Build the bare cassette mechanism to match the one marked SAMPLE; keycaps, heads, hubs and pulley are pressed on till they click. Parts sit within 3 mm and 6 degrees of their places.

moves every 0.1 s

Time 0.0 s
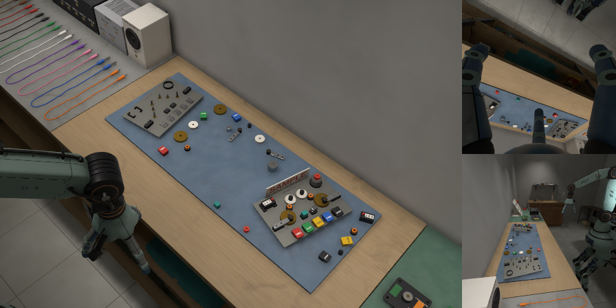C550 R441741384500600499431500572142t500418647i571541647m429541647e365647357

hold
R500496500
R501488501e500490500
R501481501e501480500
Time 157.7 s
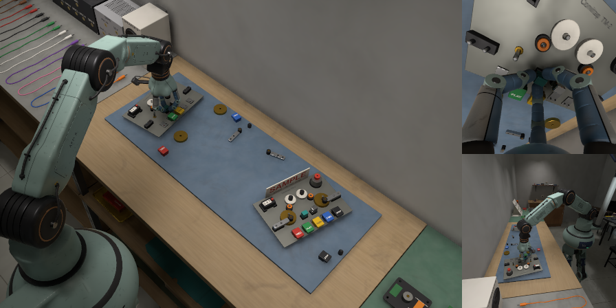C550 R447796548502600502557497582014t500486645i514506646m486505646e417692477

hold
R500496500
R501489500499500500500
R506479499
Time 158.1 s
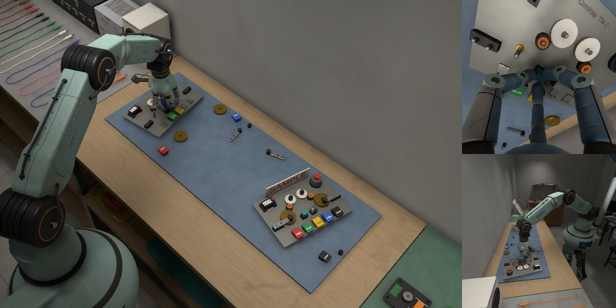C550 R447793548502600501557498582015t500486645i515507646m485506646e416691476

R514470498500500500500
R531474494502499499500t500498501i500501501m499502501
R550488490503498499500t500497501i501502501
R562498487503498498500t500497501m499503501
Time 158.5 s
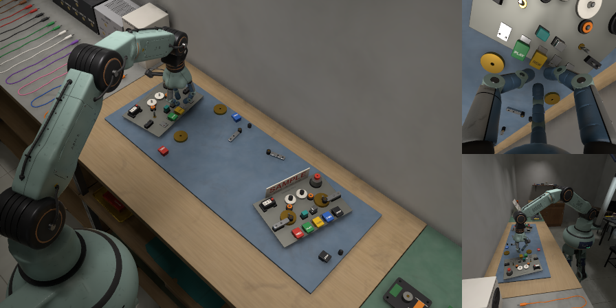C550 R463784545503600504556495583018t500484646i515508646m485507646e422688472

R565501487504498498500t500498501
R564500487505497497500
R563500486505497497500
R565500486505497497500t500499500i500501500
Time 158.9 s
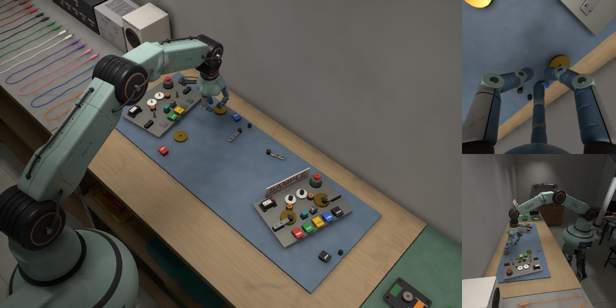C550 R491784540506599511552487585020t500482647i516508647m485509647e436694468

R565501487505497497500
R561504488504498497500
R553507489503498497500
R538512492
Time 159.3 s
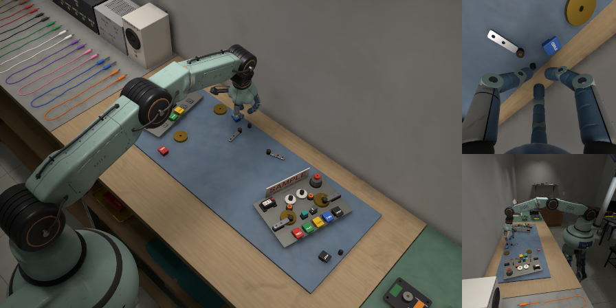C550 R514786535509598516549482586020t500482646i515509647m485509647e450708463

R520515496502499498500
R507512500
R501505500
hold
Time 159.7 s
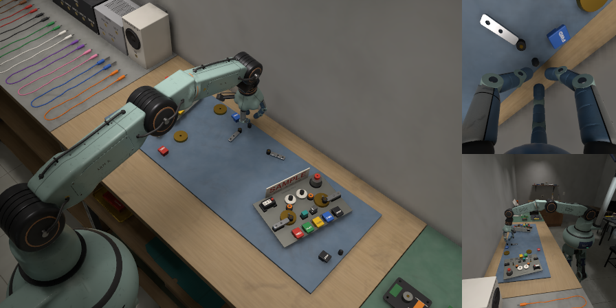C550 R519790534510598518547480586020t500482646i515509647m485509647e453714462

R500500500
Rt500499500i501501500m498501500
R500505501500501500500t500498500i502501500
R499512502500503500500m498501500
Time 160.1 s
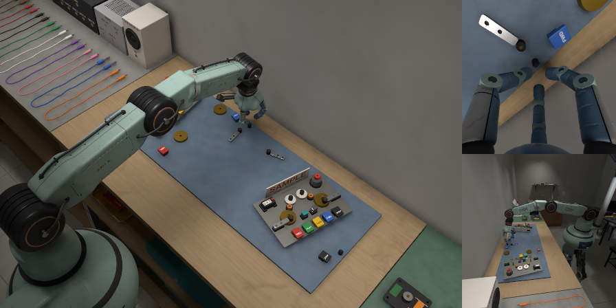C550 R519792534510598518549480585023t500480646i517510647m483510647e453714462

R499518501
R499520500500502500500
R500517500
R500511501
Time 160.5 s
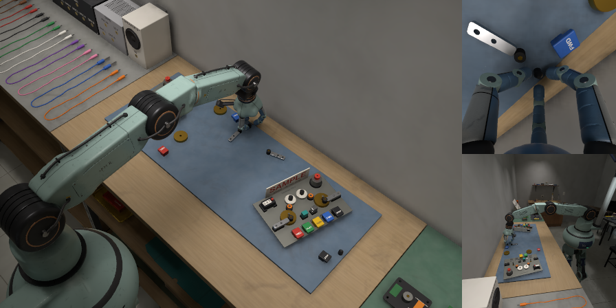C550 R519799534511598517551480584025t500480646i517510647m482510647e453718463

R500506500
hold
R500500500
hold
Rt500501500i499499500m501499500
Rt500505500i496497500m504498500
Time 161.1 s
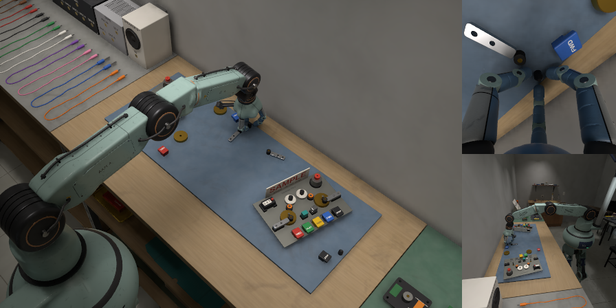C550 R519800535511598517551480584024t500480646i517510647m483510647e453719463

hold
Rt500505500i496497500m505498500
Rt500505500i495498500m505497500
Rt500505500i495498500m505497500
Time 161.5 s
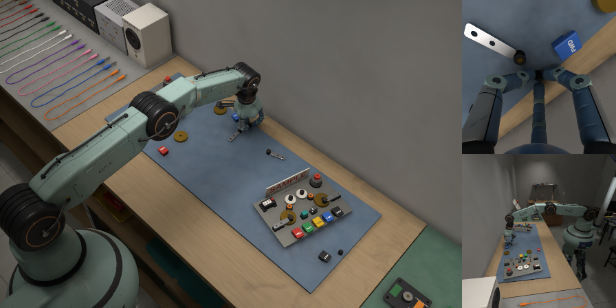C550 R519800535511598517551480584013t500486647i513507647m487508647e453719463

Rt500505500i495498500m505497500
Rt500501499i499499499m502499499
Rt500504498i495497497m506497497
Rt500507496i491494494m510494494
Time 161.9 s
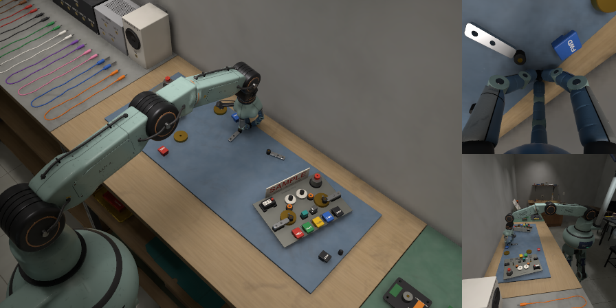C550 R519800535511598517551479584009t500488647i511506647m489507647e453719463

Rt500509496i488493493m511493493
R500496500
R500490500t500505497i494497496m506496496
R495480502500499500500t500502499i497498499
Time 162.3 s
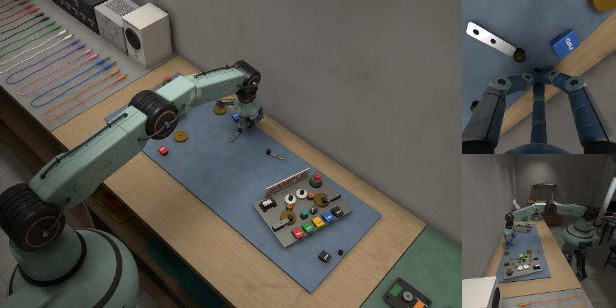C550 R519798535511598517551479584000t500492645i506503644m494503644e453718463

R488468505500497500500t500502499i496498498m504498498
R472468511500494500500t500504499i495497498m505497498
R467481512500494500500t500502501i499500502m500500502
R481494507m501500502
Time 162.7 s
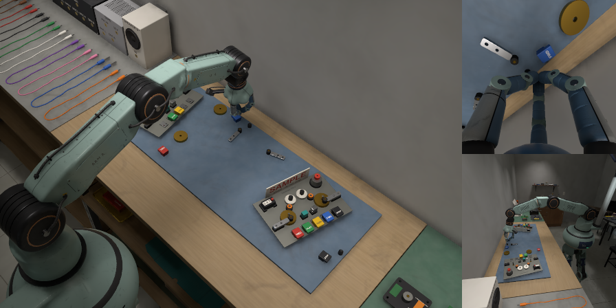C550 R509787538510598519545479587000t500492646i507504645m493503645e447704464

Rt500503501i498499501m502499501
R502500500500499501500i498499500
Rt500504498i495497497m505497497
Rt500505497i494496497m506497497
